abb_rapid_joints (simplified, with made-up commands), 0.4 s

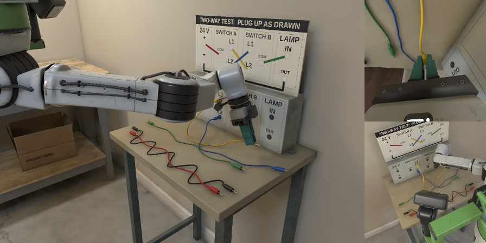R joints 48 83 -98 84 64 -88 108, 954 -200 60, 12 -33 -94, 93 36 0, 12. Torso joints 408. Base. Camera 249 -712 499, 58 71 -40, 77 -63 -2
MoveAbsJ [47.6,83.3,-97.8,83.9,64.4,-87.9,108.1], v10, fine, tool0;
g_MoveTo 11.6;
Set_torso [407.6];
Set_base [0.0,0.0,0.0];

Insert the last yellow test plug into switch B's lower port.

MoveAbsJ [50.6,84.9,-99.0,95.1,63.5,-81.1,89.4], v150, fine, tool0;
g_MoveTo 0.2;
